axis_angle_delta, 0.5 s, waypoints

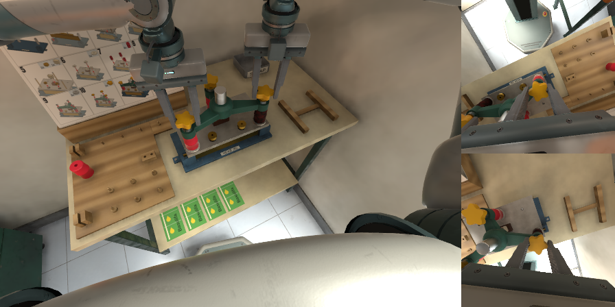R 515 -191 189, 0 0 -100, -22 -98 0, 47. L 458 32 188, 0 0 -100, 2 100 0, 47. Base. Camera 123 -15 549, 51 -10 -85, -20 -98 0

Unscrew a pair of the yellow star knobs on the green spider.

right position: 0.2 0.2 0.0; rotation: 0.00 0.00 1.00 71.9; gripper: 3.7
left position: 0.2 0.1 0.0; rotation: 0.00 0.00 1.00 71.4; gripper: 3.7
base: 0.0 0.0 0.0
